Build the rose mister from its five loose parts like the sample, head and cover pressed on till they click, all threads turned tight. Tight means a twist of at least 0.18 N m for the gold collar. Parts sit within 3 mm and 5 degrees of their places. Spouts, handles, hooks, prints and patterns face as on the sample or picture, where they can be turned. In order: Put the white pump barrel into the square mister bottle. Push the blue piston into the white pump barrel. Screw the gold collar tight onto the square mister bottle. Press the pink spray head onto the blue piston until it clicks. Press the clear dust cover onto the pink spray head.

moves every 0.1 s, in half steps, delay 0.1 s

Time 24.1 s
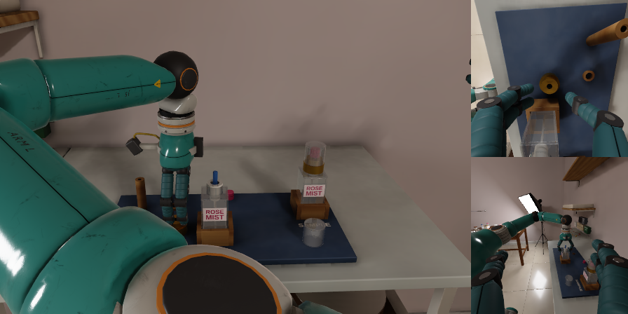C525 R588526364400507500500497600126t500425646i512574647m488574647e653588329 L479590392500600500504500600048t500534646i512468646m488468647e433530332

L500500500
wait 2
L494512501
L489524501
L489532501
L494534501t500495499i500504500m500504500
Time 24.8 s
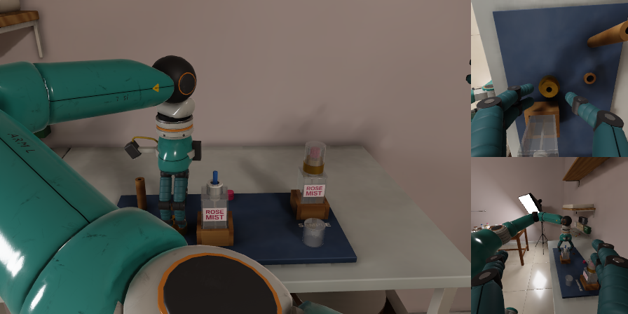C525 R588526364400507500500497600126t500425646i512574647m488574647e653588329 L478593392500600500504500600048t500534646i512468646m488468647e433530332

L497528499t500494499i500505500m500505500
L500520500m500505500
L500512500t500495500i500505500m500505500
Lt500496500i500505500m500505500
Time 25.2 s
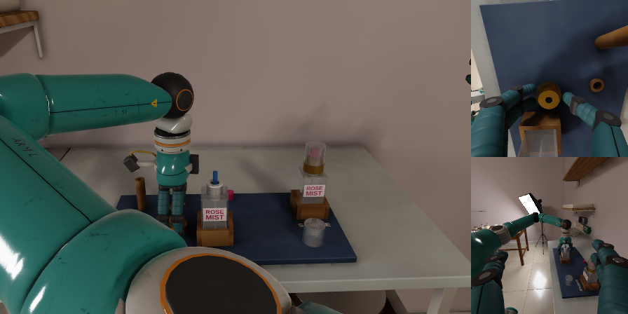C525 R588526364400507500500497600126t500425646i512574647m488574647e653588329 L477599392500600500504500600040t500529645i512472646m488472647e433532332

Lt500496500i500505500m500505500
Lt500499500i500505500m500505500
Lt500497499i500502499m500502499
Lt500490497i500506498m500506498
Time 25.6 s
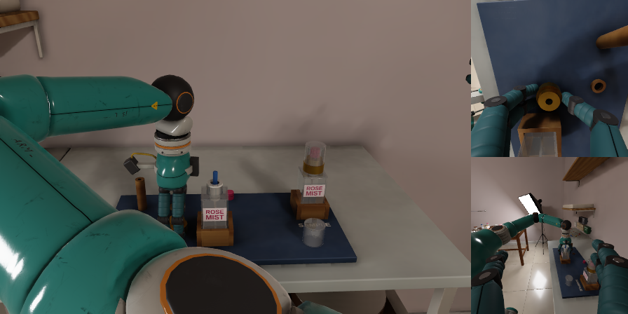C525 R588526364400507500500497600126t500425646i512574647m488574647e653588329 L477599392500600500504500600033t500526646i512476647m488477647e433532332

Lt500483494i500510496m500511496
Lt500482494i500512496m500512496
L500498500i500513496m500513496
L500486500500496500500
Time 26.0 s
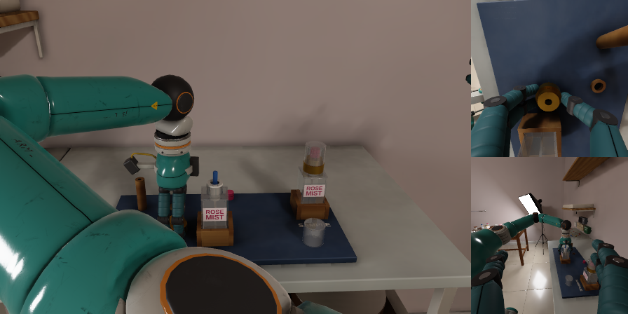C525 R588526364400507500500497600126t500425646i512574647m488574647e653588329 L477599392500600500504500600030t500524645i512476646m488477646e433532332

L500472500500486500500
L500456500500464500500
L500444500500444500500
L500432500500432500500
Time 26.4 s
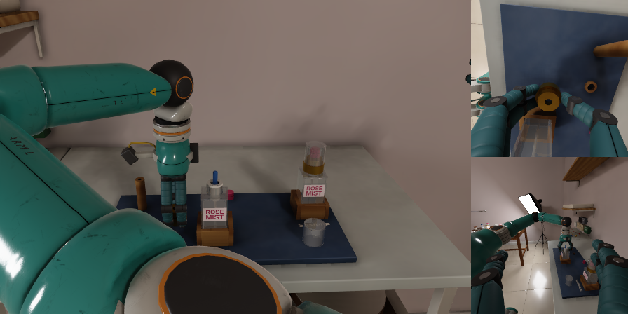C525 R588526364400507500500497600126t500425646i512574647m488574647e653588329 L477592392500600500485500599030t500524645i512477646m488477646e433531331

L500426500500424500500e505476497
L505424502500420500500
L511424503500420500500
L517428507500420500500
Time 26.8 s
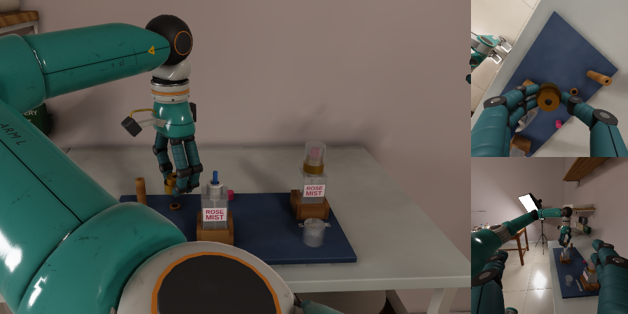C525 R588526364400507500500497600126t500425646i512574647m488574647e653588328 L477576392500600500433500575030t500524645i512477646m488477646e434526331

L527432508500418500500
L535446510500418500500
L541464512500422500500
L542488511500428500500e528484521
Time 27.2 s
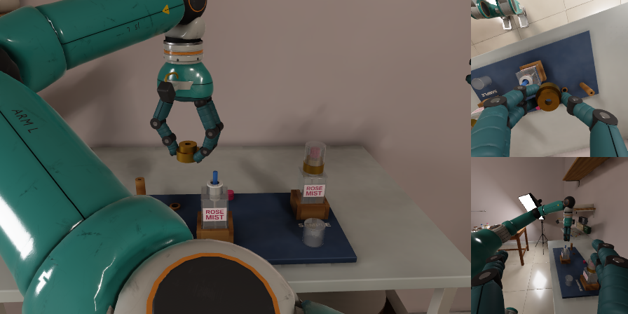C525 R588526364400507500500497600126t500425646i512574647m488574647e653588328 L484562394500600500403500523030t500524645i512477646m488477646e438523335

L540506510500438500500
L530514509500454500500
L520514507500468500500
L511508503500484500500
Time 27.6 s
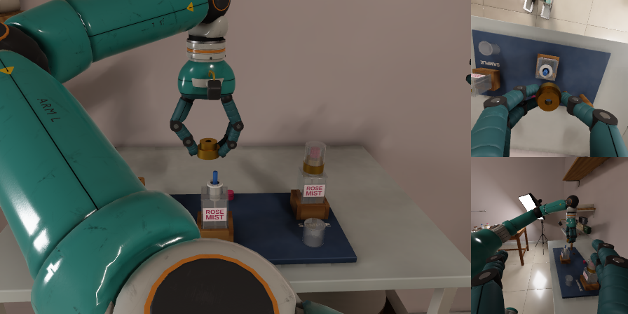C525 R588526364400507500500497600126t500425646i512574647m488574647e653588328 L491563396500600500402500481030t500524645i512477646m488477646e444520340

hold
L500502500
hold
hold
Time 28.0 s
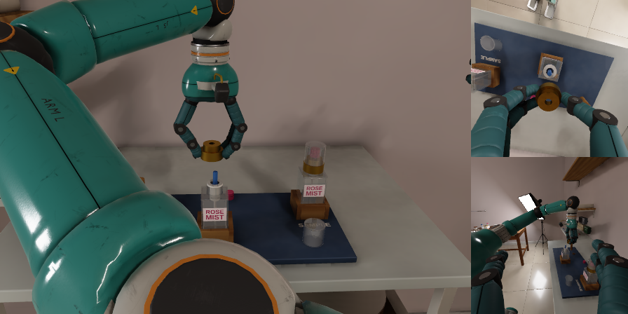C525 R588526364400507500500497600126t500425646i512574647m488574647e653588328 L492564396500600500403500477030t500524645i512477646m488477646e444521341

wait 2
L504502486
L505508472
L506518465
L507526467
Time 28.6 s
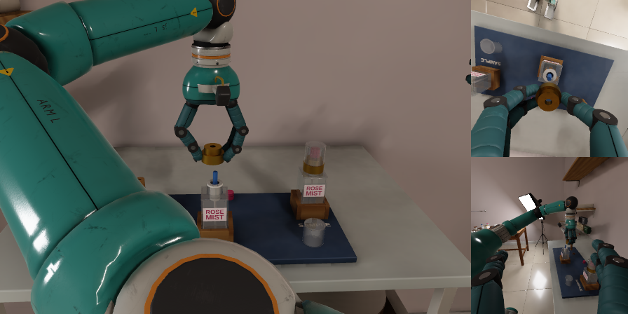C525 R588526364400507500500497600126t500425646i512574647m488574647e653588328 L493565394500600500403500477030t500524645i512477646m488477646e443521339

L505528479
L502528495
L500524500
L500520500
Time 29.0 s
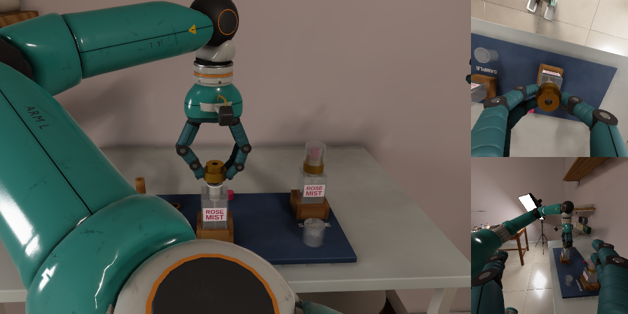C525 R588526364400507500500497600126t500425646i512574647m488574647e653588328 L494571389500600500403500477030t500524645i512477646m488477646e440523337

L498518501
L498516501
L500508500
hold
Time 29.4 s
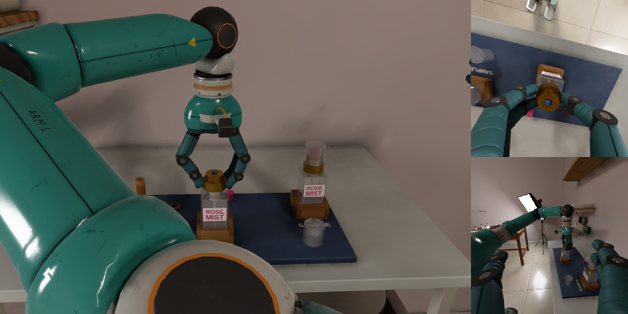C525 R588526364400507500500497600126t500425646i512574647m488574647e653588328 L494575389500600500403500477030t500524645i512477646m488477646e440524337

L500504500
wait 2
L500504500500512500500
L500504500500536500500
L501502502498560501500
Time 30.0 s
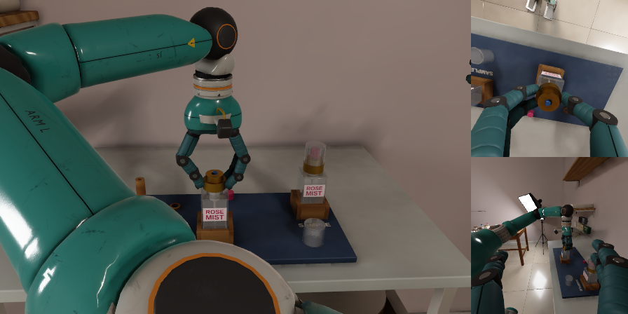C525 R588526364400507500500497600126t500425646i512574647m488574647e653588328 L494575389500600500402501480030t500524645i512477646m488477646e439524337

L501502502498578501500
L501504502500586500500
L501504502500590500500
L501502502500590500500
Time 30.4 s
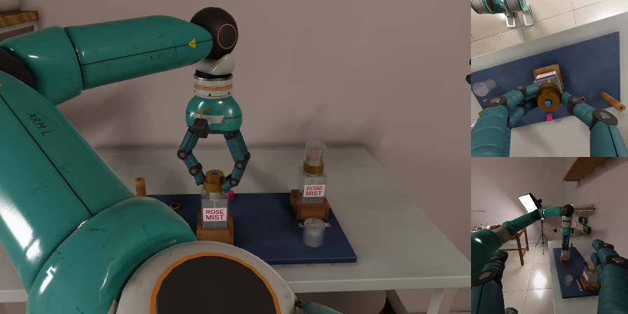C525 R588526364400507500500497600126t500425646i512574647m488574647e653588328 L494575389500600500406500533030t500524645i512477646m488477646e440525338

L502502504500590500500
L502502504500590500500
L503502501500588500500
L503504501500588500500
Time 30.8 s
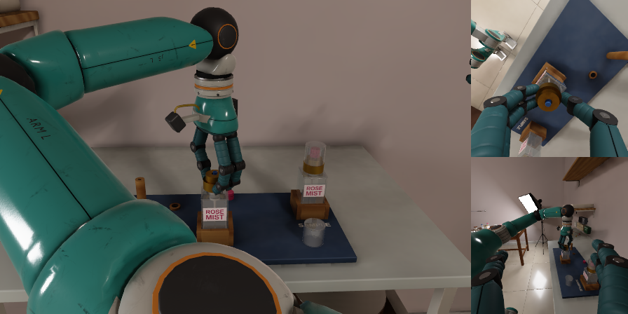C525 R588526363400507500500497600126t500425646i512574647m488574647e653588328 L494575389500600500447500585030t500524645i512477646m488477646e440527339

L503502501500590500500
L503502501500588500500
L503502501500588500500
L503502501500588500500
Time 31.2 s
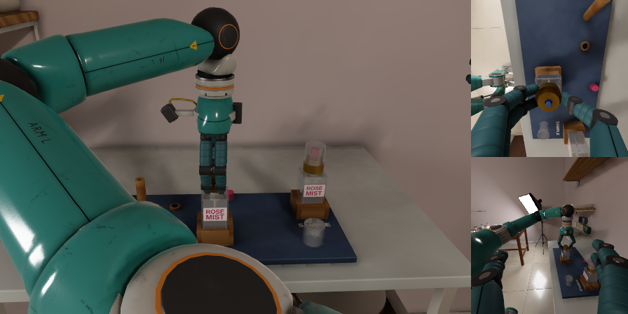C525 R588526364400507500500497600126t500425646i512574647m488574647e653588328 L495575389500600500511500599030t500524645i512477646m488477646e440528339

L503504501500588500500
L503504501500590500500
L502502499500590500500
L502502499500588500500
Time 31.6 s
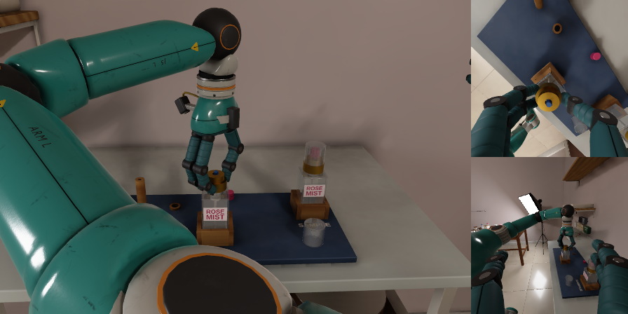C525 R588526363400507500500497600126t500425646i512574647m488574647e653588328 L495575389500600500571500571030t500524645i512477646m488477646e440530340

L502502499500588500500
L502502499500588500500
L500504500499588498500
L500504500499588498500
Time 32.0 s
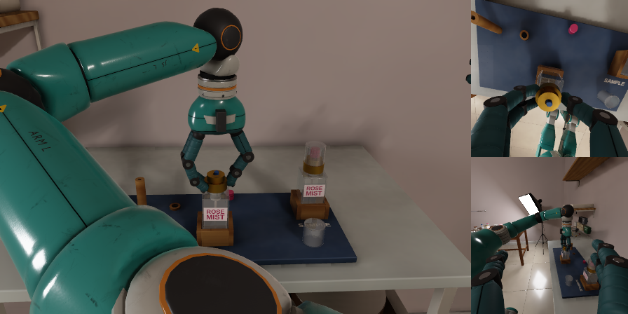C525 R588526364400507500500497600126t500425646i512574647m488574647e653588328 L495575389499600500599501512030t500524645i512477646m488477646e440531340

L499502498500588500500
L499502498500588500500
L500504500499588498500
L499504498499588498500
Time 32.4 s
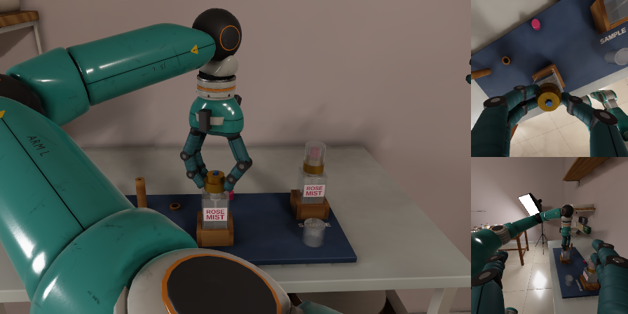C525 R588526364400507500500497600126t500425646i512574647m488574647e653588328 L495575389500600500585500448030t500524645i512477646m488477646e439533340

L499502498500588500500
L500502500498590501500
L500504500498590501500
L499504498500588500500
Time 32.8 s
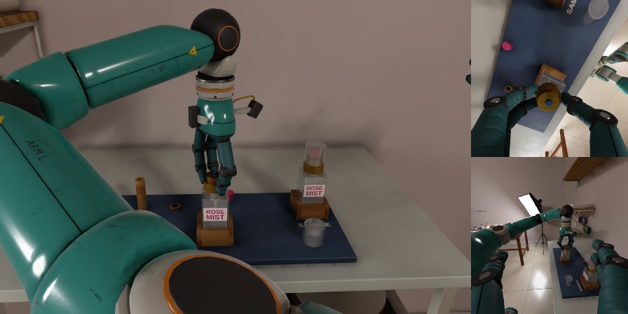C525 R588526364400507500500497600126t500425646i512574647m488574647e653588328 L495575389500600500535500406030t500524645i512477646m488477646e439534341

L499502498500588500500
L498502501498588501500
L498502501498584501500
L500504500500572500500
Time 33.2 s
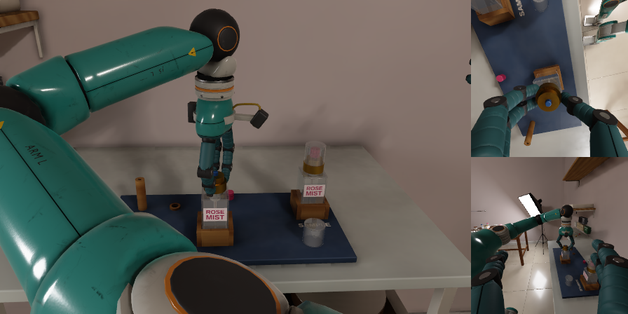C525 R588526364400507500500497600126t500425646i512574647m488574647e653588328 L494575389500600500469500405030t500524645i512477646m488477646e439536341

L500504500500554500500
L500502500498528501500
hold
hold
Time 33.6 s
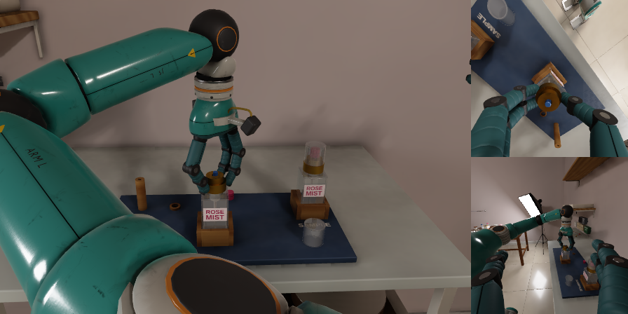C525 R588526364400507500500497600126t500425646i512574647m488574647e653588328 L494575389500600500434500425030t500524645i512477646m488477646e439537341

L500502500500494500500t500486496i500510498m500511497
L500502500500488500500t500494498i500504499m500505499
L500502500500468500500t500501500i500499500m500499500
L502502499500446500500t500502500i500498500m500498500
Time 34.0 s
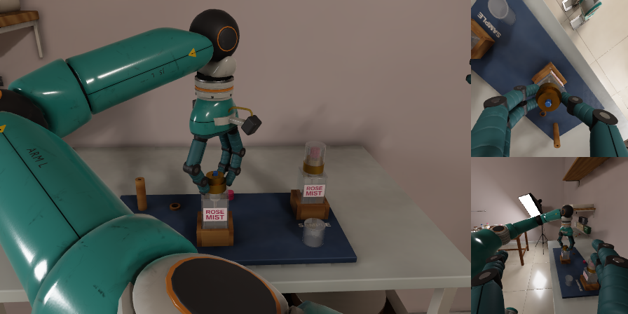C525 R588526364400507500500497600126t500425646i512574647m488574647e653588328 L494575389500600500437500423031t500524645i512476646m488477646e439537341

L502502499500420500500t500503500i500497500m500497500
L502502499500398500500t500503500i500496500m500496500e498492496
L502500499500392500500
L502498499502392499500t500502500m500497500
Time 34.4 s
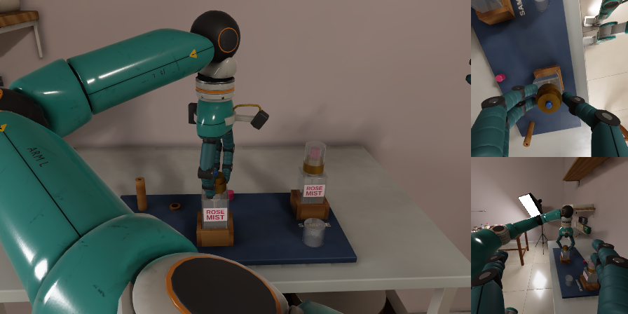C525 R588526364400507500500497600126t500425646i512574647m488574647e653588328 L494576389500600500489500401037t500528645i512473646m488474646e439536341

L503500501502390499500t500502500i500498500m500498500
L503500501500390500500e502490499
L503500501500392500500m500499500
L501498502500392500500
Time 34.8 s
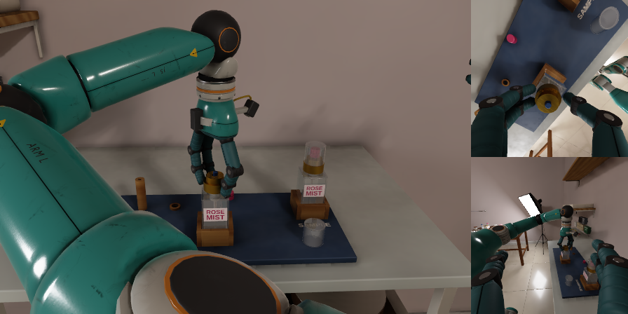C525 R588526364400507500500497600126t500425646i512574647m488574647e653588328 L495576389500600500565500424042t500530645i512471646m488471646e439535341

L501500502500390500500
L501500502500390500500
L501500502501392502500
L501498502501392502500e501488497
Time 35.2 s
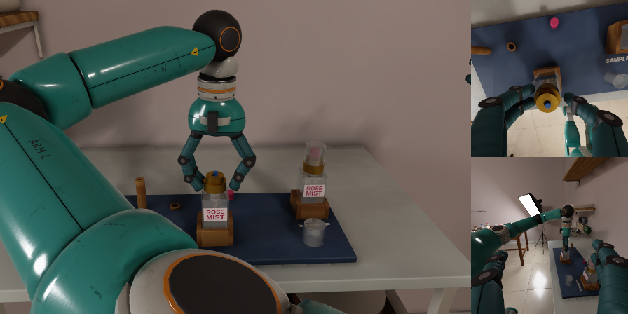C525 R588526364400507500500497600126t500425646i512574647m488574647e653588328 L495576389500600500600500497043t500530645i512470646m488470646e440534341

L499498503502390499500
L499498503502390499500
L498500501500392500500
L498500501500392500500
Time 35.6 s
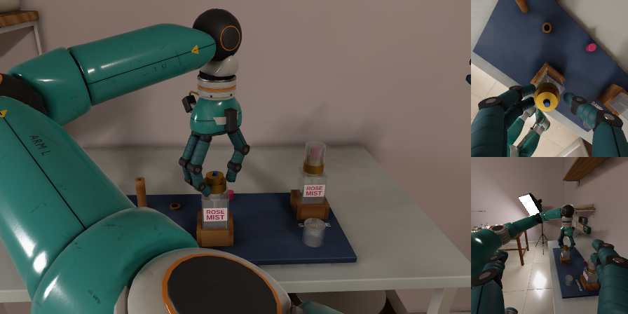C525 R588526364400507500500497600126t500425646i512574647m488574647e653588328 L495575389500600500570500571043t500530645i512470646m488470646e440533341

L496500502500390500500
L496500502500390500500
L498500501500392500500e501488497
L497500499500392500500
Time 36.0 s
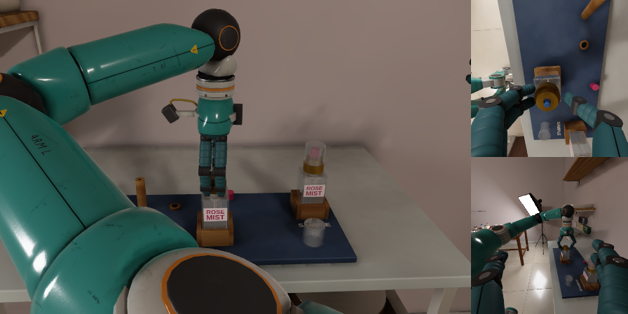C525 R588526364400507500500497600126t500425646i512574647m488574647e653588328 L495575390500600500495500600043t500530645i512470646m488470646e440532341

L497498499500390500500
L499500498500390500500
L499500498501392502500
L499500498501392502500
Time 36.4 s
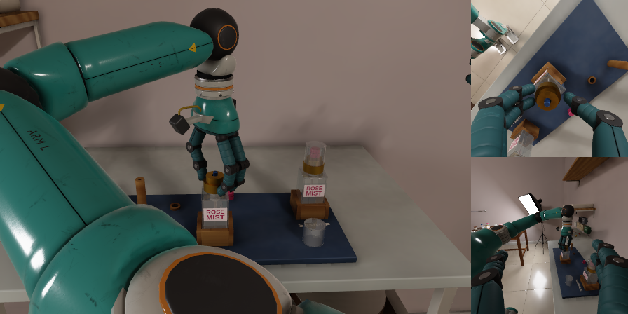C525 R588526364400507500500497600126t500425646i512574647m488574647e653588328 L494575390500600500423500564043t500530645i512470646m488470646e439531340

L499500498500392500500
L499500498502394499500t500497500i500503500m500504500e496492493
L499500498502412499500t500496500i500504500m500505500
L501498497500434500500
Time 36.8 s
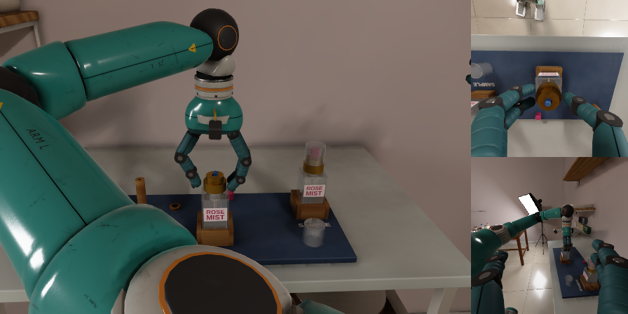C525 R588526364400507500500497600126t500425646i512574647m488574647e653588328 L494575389500600500401500488042t500530645i512471646m488471646e439530339

L500500500500464500500t500496500i500504500m500505500
L500500500500488500500t500496500i500504500m500505500
Lt500501500i500500501
L500500500t500497500i500502500m500502500
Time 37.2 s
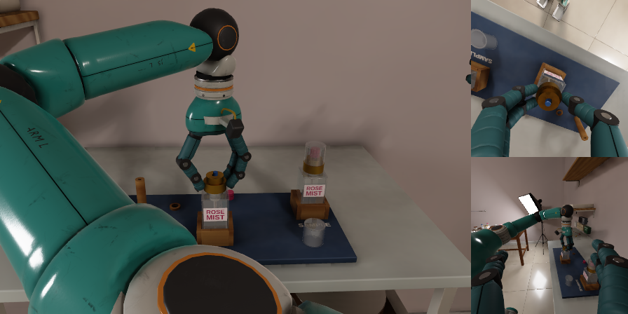C525 R588526364400507500500497600126t500425646i512574647m488574647e653588329 L494575389500600500409500458034t500526645i512475646m488476647e439529339

Lt500491497i500507498m500507498
Lt500484495i500511497m500510497
Lt500489496i500508497m500509497
Lt500488497i500509498m500510497
L500500500500504500500i500510498
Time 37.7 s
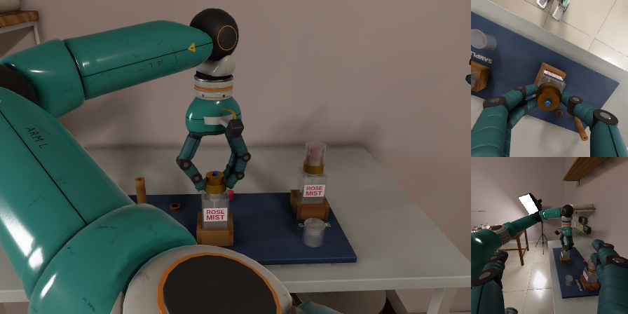C525 R588526364400507500500497600126t500425646i512574647m488574647e653588328 L494575389500600500409500458031t500525645i512476646m488477646e439529339

L500500500500526500500
L500500500500552500500t500487496m500510497
L501500502500580500500i500510497
L501500502498600501500i500511497m500511497e501502502
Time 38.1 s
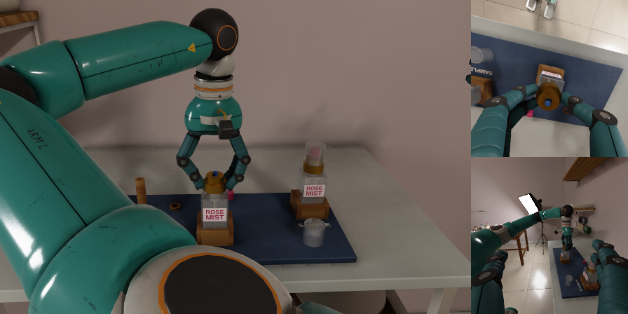C525 R588526364400507500500497600126t500425646i512574647m488574647e653588329 L494575389500600500401500485031t500524645i512476647m488477646e439530339

L501500502498608501500t500486496
L502500504500610500500
L502500504500610500500t500485495
L501500502500610500500i500512497m500512497e501502502
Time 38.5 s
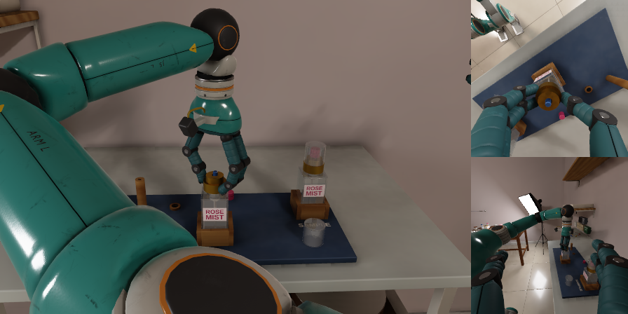C525 R588526364400507500500497600126t500425646i512574647m488574647e653588329 L494575390500600500421500561031t500524645i512476646m488477646e439531340

L501500502500610500500
L503500501500610500500m500513496
L503502501500610500500t500484494i500513496
L502502499500610500500e500500500
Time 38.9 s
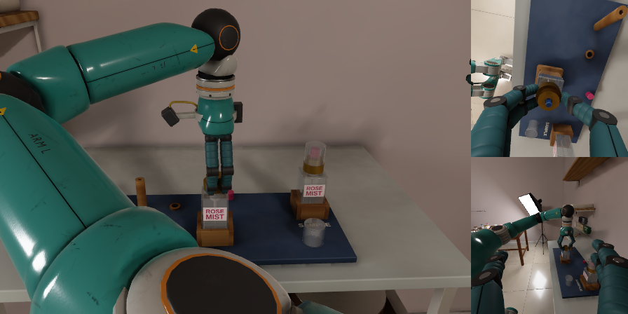C525 R588526364400507500500497600126t500425646i512574647m488574647e653588328 L495575390500600500492500600030t500524645i512476646m488477646e440532340

L502500499500610500500
L502500499500610500500
L502502499500610500500
L502500499500610500500
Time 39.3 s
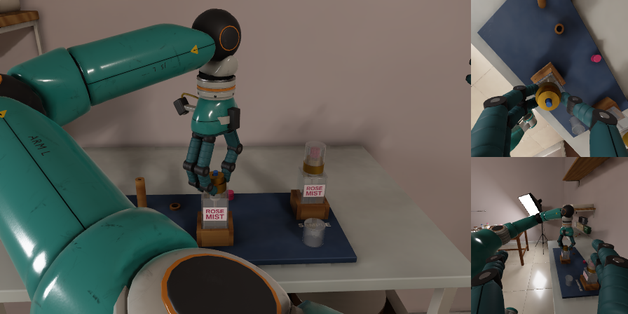C525 R588526364400507500500497600126t500425646i512574647m488574647e653588328 L495575389500600500569500573030t500524645i512476646m488477646e440533341

L502500499500612500500
L502502499500612500500e500500500
L501502497500610500500
L501500497500610500500
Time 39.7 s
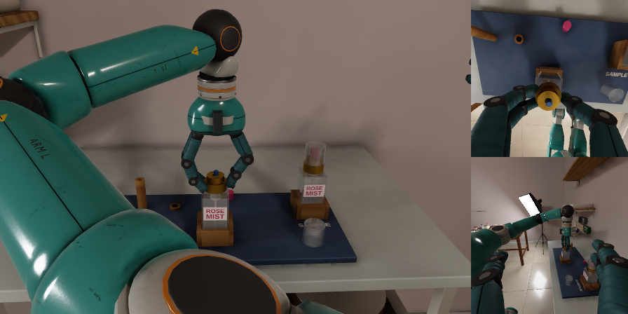C525 R588526364400507500500497600126t500425646i512574647m488574647e653588328 L495575389500600500600500498030t500524645i512476646m488477646e440534341

L499502498500610500500
L499502498498610501500
L499500498498610501500e500500500
L498500501499610498500
